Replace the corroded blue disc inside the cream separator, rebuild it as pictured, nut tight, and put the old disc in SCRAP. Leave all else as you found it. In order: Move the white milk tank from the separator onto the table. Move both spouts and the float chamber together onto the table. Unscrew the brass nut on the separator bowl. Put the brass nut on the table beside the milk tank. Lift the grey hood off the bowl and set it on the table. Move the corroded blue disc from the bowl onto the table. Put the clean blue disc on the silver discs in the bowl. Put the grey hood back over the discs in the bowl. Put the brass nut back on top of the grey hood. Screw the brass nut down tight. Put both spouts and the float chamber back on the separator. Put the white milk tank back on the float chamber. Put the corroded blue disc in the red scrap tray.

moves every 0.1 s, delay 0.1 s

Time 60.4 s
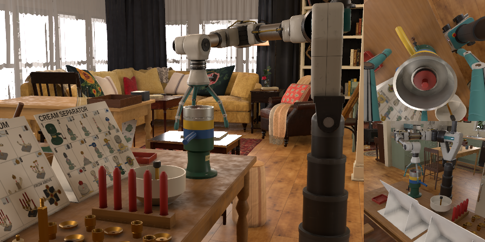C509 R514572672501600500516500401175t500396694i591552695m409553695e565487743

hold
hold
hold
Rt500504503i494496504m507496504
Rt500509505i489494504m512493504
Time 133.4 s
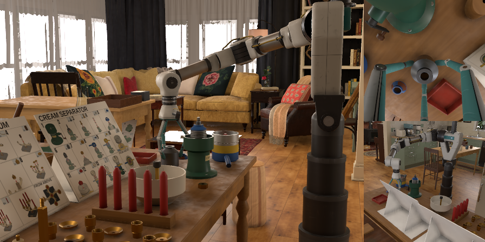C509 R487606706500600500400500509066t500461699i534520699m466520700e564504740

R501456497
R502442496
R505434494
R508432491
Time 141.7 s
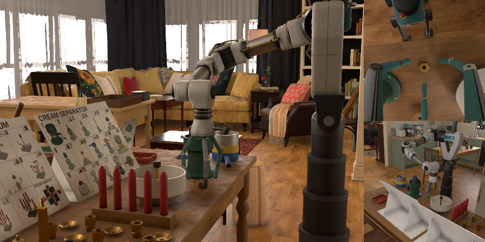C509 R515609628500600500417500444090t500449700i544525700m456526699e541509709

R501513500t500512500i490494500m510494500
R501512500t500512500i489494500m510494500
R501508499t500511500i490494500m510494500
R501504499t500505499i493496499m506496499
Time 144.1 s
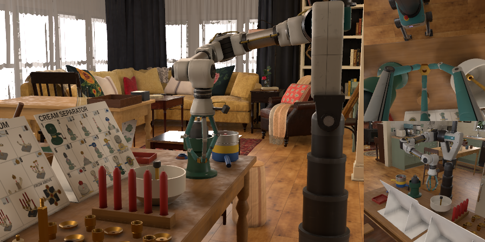C509 R515589632500600500417500444024t500483699i516510699m484510699e541500714

R500440538
R499445544i480487492
R499449548
R498451550
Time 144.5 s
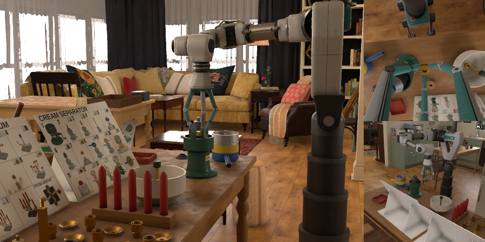C509 R515569645500600500417500444024t500483699i516509699m484510699e547488725

R499453551
R499455550
R499468545
R499486536
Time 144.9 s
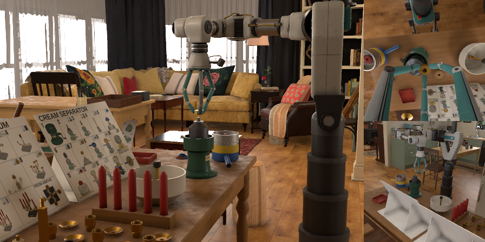C509 R514554663500600500417500444024t500483699i516509699m484510699e558480738

R499506524
R500520512e509507507
R501522504501499500500
R501514500
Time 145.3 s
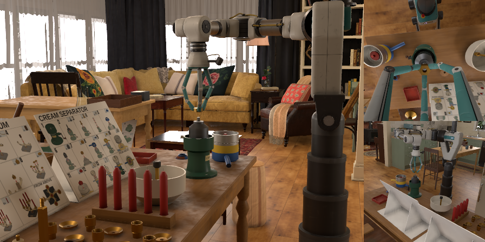C509 R514556672500600500417500444024t500483699i516509699m484510699e565480743

hold
R501500498500500500500
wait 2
R500499499
Rt500515495m521489492
R500501499
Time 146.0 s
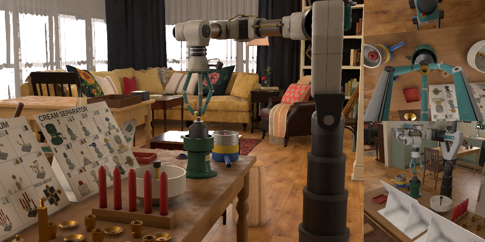C509 R514559672500600500418500443024t500483699i516509699m484510699e565481743

R501503499
R501505499
R501506499
R501506499
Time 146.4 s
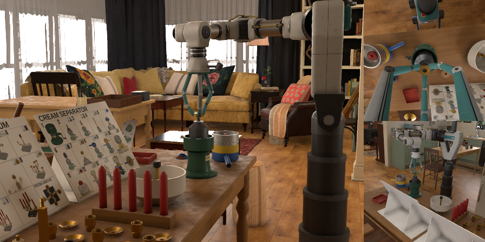C509 R514560672500600500418500443024t500483699i516509699m484510699e565481743

R501505499
R501503498
hold
hold
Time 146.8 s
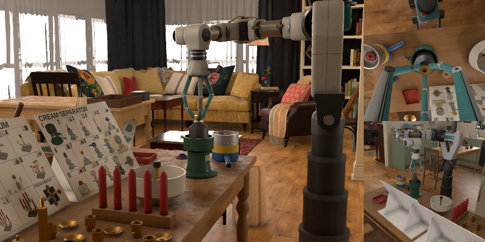C509 R514562672500600500418500443024t500483699i516509699m484510699e565482744

R500500499500523500500
R500500499500546500500
R501500499500564500500i478489491m519488492
R501500498500569500500e503501503
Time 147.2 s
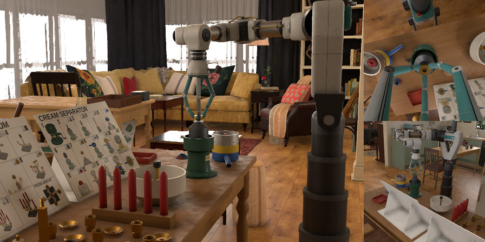C509 R514562672500600500407500462024t500482699i517508699m485510699e565483744

R501500498500570500500
R500500499500570500500
R500500499500570500500
R500500499500570500500
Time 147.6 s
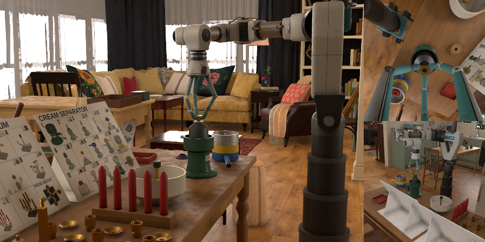C509 R514562672500600500409500542024t500482699i517509699m485510699e565483744

R501500499500570500500i478490492m519487492e502500501
R501500499501570500500
R501500499501570500500
R501500499501570500500
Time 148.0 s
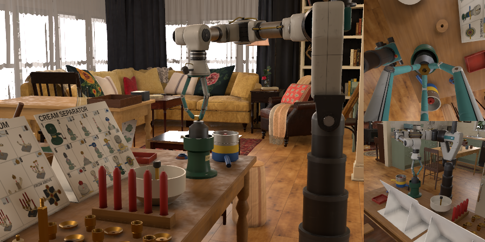C509 R514562672500600500469500595024t500482699i517509699m484510699e565483744

R501500499500571501500
R501500499500571501500e502501501
R501500499500571500500
R501499499500570500500
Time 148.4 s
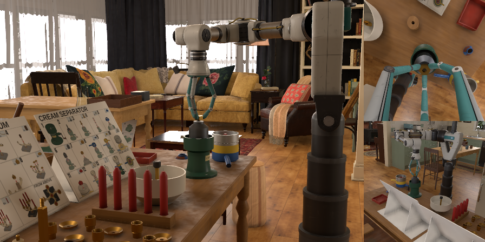C509 R514562672500600500550500587024t500482699i516509699m484510699e565484744

R501500499500570500500
R501500499500570500500e502502501
R501500499500570500500
R501500499500570500500
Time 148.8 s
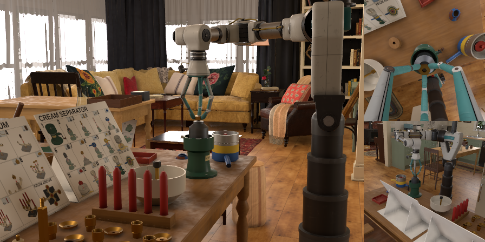C509 R514562672500600500598500522024t500482699i516509699m484509699e565484744

R501500499500570500500e503501503
R501500499500570500500
R501499499500570500500
R501499499500571500500
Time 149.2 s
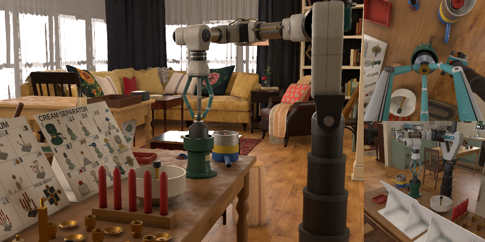C509 R514562672500600500582500443024t500482699i516509699m484510699e565485744

R501500499500571500500
R501500499500571500500e501501500
R501500498500570500500
R501499498500566500500
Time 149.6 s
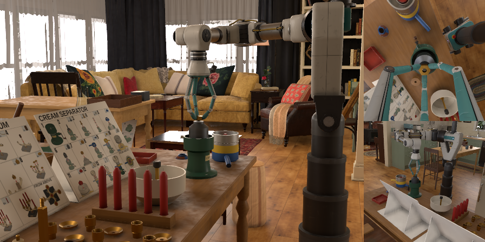C509 R514562672500600500512500401024t500482699i516509699m484510699e565486744

R501499498500547500500
R501499499500525500500
hold
hold
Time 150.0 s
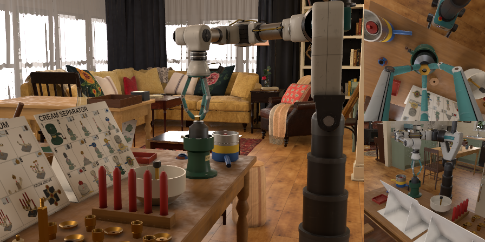C509 R514562672500600500454500411024t500482699i516509699m484510699e565486744

hold
Rt500511497i483492494m514490494
R501500498500499500500t500504499i494497498m505496498
Rt500499500i501500500m499500500
R500500499500495500500t500499500i501501500m499501500
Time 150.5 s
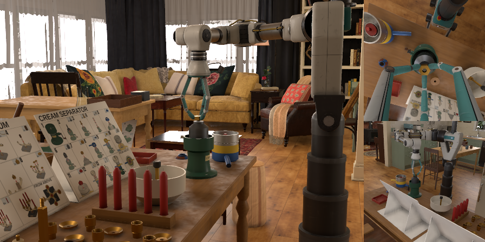C509 R514562672500600500453500412025t500482699i517509699m483510699e566486744

R500499499500475500500t500498500i502501500m499501500
R500499499500452500500t500498500i502501500m499501500e501498500
R501499498501435500500t500495500i505502500m496503500
R501499498501429500500t500495500i504502500m496502500
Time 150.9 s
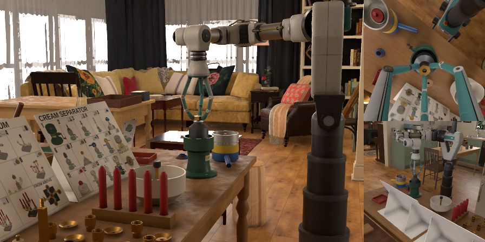C509 R514562672500600500485500401031t500479699i519511699m481511699e566486744

R501499498500427500500t500496500i503502500m497502500
R501499499500427500500e503498503
R501499499500426500500
R501499499500426500500
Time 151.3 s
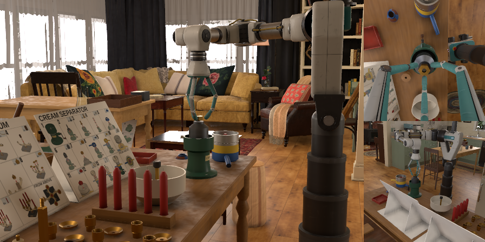C509 R514563672500600500565500424040t500474699i523513699m477514699e565485744

R500498498500426500500
R500498499500427500500e501497500
R501499499500427500500
R501499499500427500500
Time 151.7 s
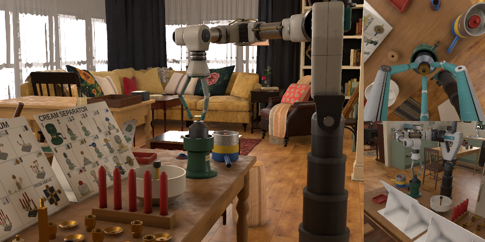C509 R514562672500600500600500501040t500474699i523513699m477514699e565485744

R501499498500426500500
R500499498500426501500
R500499498500427501500e503498503
R501499499500427500500
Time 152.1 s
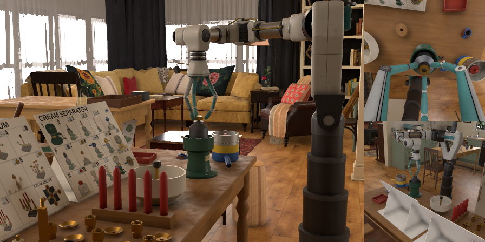C509 R514562672500600500564500577040t500474699i523513699m477514699e565484743

R501499499500427500500
R501499499500426500500
R501499499500426500500e502498501
R501499499500426500500
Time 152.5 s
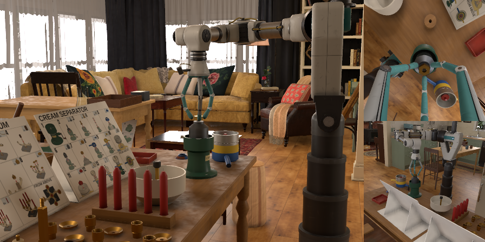C509 R514563672500600500482500598040t500474699i523513699m477514699e565484744

R501499499500427500500
R501499498500427500500
R501499499500427500500
R501499499501430500500e501497501
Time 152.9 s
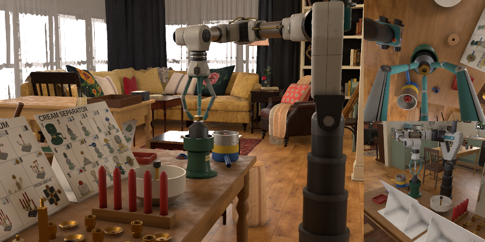C509 R514562672500600500413500550040t500474699i523513699m477514699e565483744

R501499499501451500500
R500499498500474500500
R500498498500491500500
hold
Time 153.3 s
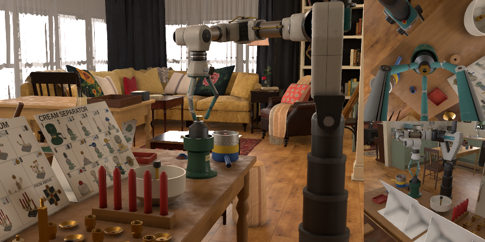C509 R514563672500600500400500498040t500474699i523513699m477514699e565482744

hold
hold
R501499499500501500500t500505500i495497500m504497500
Rt500510500i490494500m509494500
R501499499500502500500t500511500i490494500m510494500
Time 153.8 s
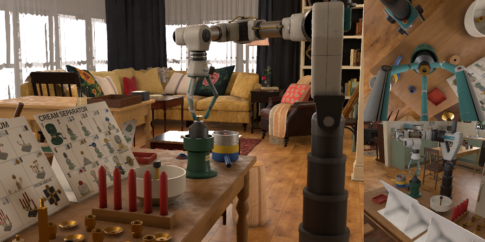C509 R514562672500600500400500498034t500477699i520512699m479512699e565482744

R501499499500505500500t500501499i497498499m503499499
R500499499500525500500t500504497i492495496m507496496
R500499499500548500500t500509496i486492494m512492494
R501499499500565500500
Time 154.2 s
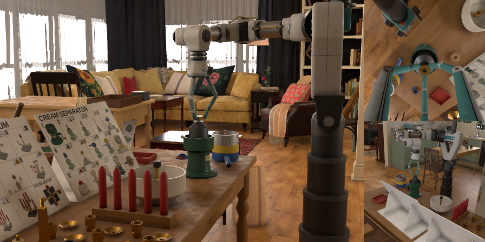C509 R514563672500600500401500514026t500481698i518509699m484510699e565483744

R501498498500571500500i486495495m511492496
R501498498500573500500t500510497i485495495e501500500
R501498498500574500500t500511497i484494494m513491495
R501498499500574500500t500512497i483492494m515490495
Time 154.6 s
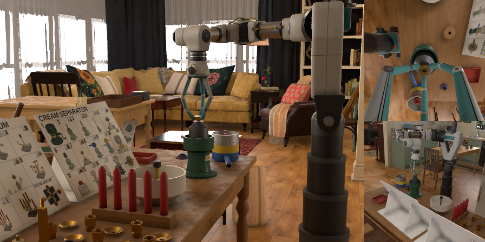C509 R514563672500600500443500582025t500481698i517509699m484509698e565484744

R501499499500574500500t500514496i481490493m517489493
R501498499501573500500m518489493e501501501
R501498499501573500500
R501498499501574500500i480491493
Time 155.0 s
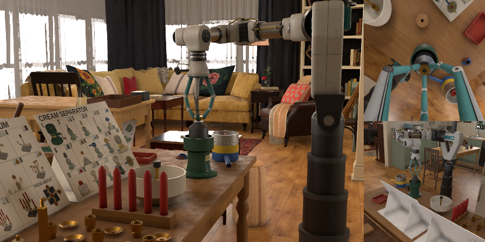C509 R514563672500600500526500596024t500481698i516509699m484509698e565484744

R501498499500574500500e502501501
R501498499500574500500
R501498499500573500500
R501498499500574500500
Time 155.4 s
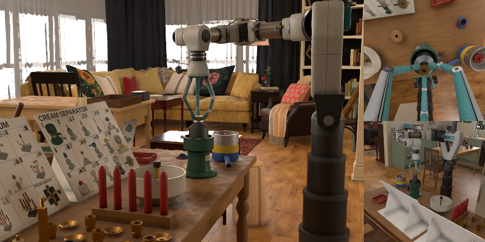C509 R514563672500600500591500542024t500482698i516509699m484509698e565484744

R501498499500574500500e503500503
R501498499501574500500
R501498499501573500500
R501498499501573500500
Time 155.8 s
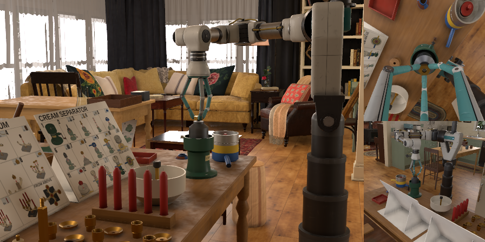C509 R514563672500600500590500457024t500482698i516509699m484509699e565485744

R501498499500574500500
R501498499500574500500e502501501
R501498499500574500500
R501498498500573500500
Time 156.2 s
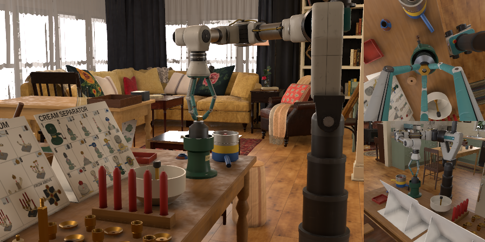C509 R514563672500600500526500403024t500482698i516509699m484510699e565486744

R501499498500570500500
R501498499500550500500
hold
Rm518488493
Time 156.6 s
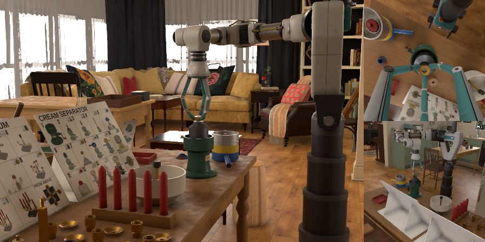C509 R514563672500600500455500411024t500482698i516509699m484510699e565486744

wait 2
Rt500510497i485492494m513491495
Rt500503499i495497498m505497498
R501498498500499500500t500499500i501500500m499500500
R501498498500495500500t500499500i501501500m499501500
R501499498500475500500t500498500i501501500m499501500e501496501
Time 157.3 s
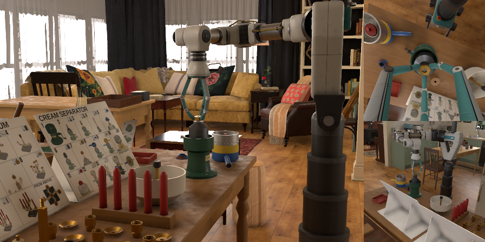C509 R514563672500600500452500412026t500481698i517510699m483510699e565486744

R501499499501452500500t500498500i502501500m499501500
R500499499501435500500t500495500i505502500m496502500
R500499499500429500500i504502500
R501499499500427500500t500497501i503502500
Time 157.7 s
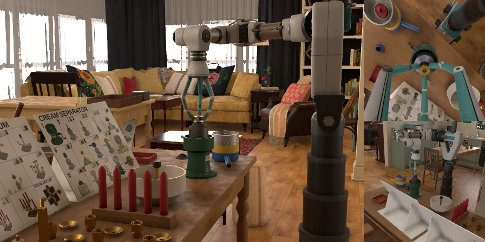C509 R514563672500600500495500400033t500477698i520512699m480512699e565485744

R501499499500427500500t500498501m498501500e502498501
R501499498500426500500
R501499498500426500500
R501500498500426500500
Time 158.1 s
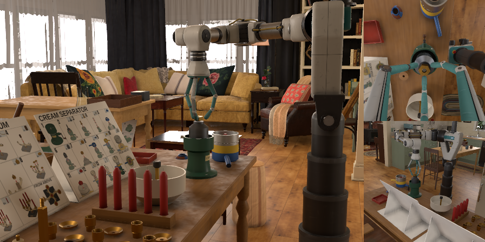C509 R514563672500600500573500431040t500474699i523513699m477513699e565485744

R501499499500427500500
R501499499500427500500e502497502
R501499499500427500500
R500499498500426500500
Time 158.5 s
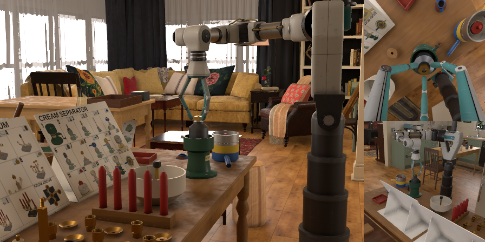C509 R514563672500600500599500511040t500474699i523513699m477513699e565485744

R500498498500426500500
R500498498500426500500
R501499499500427500500e502498501
R501499499500427500500
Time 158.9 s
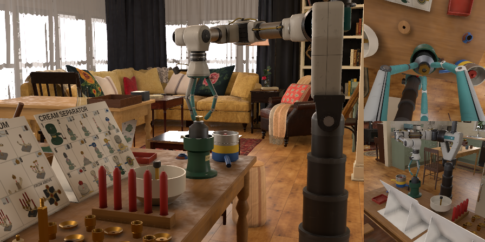C509 R514563672500600500555499583040t500474699i523513699m477513699e565484743

R501499499500427500500
R501499499500426500500
R501499499500426500500
R501499499500427500500e502499501
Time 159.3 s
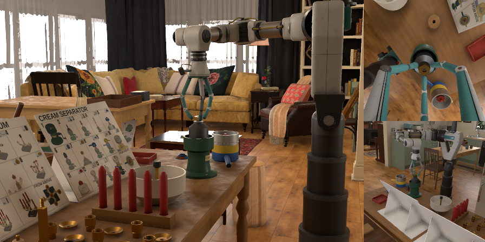C509 R514563672500600500472500596040t500474699i523513699m477513699e565484743

R501499499500427500500
R500498499500427500500
R501499499500430499500
R501499499500450499500
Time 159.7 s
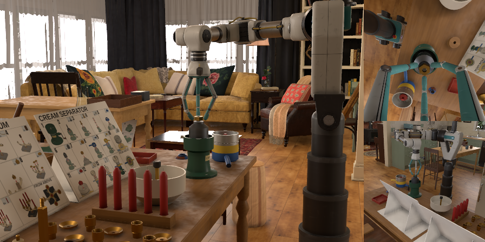C509 R514563672500600500405500531040t500474699i523513699m477513699e565483744

R501499498
hold
hold
hold
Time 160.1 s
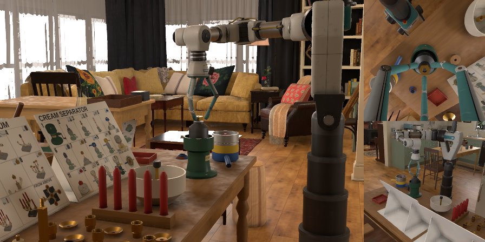C509 R514563672500600500400500498040t500474699i523513699m477513699e565483744

Rt500502500i498499500m502499500
Rt500508500i493496500m506496500
R500499499500501501500t500512500i490494500m509495500
R500499499500505501500t500510500i491495500m510495500
R501499499500525500500t500502499i496498499m503499499e503497503
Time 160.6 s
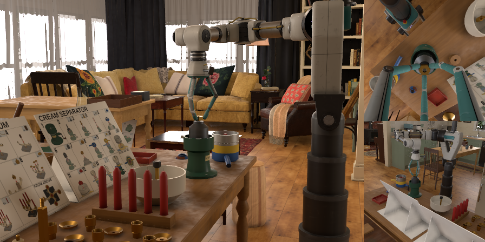C509 R514563672500600500400500499027t500481700i517510700m482510699e565483744

R500500499500548500500t500506497i491495496m508495497
R500500499500565500500t500511495i484491493m513491494
R500499499500572500500t500512495i483492493m513491494
R501499499500573500500t500513496m514491495
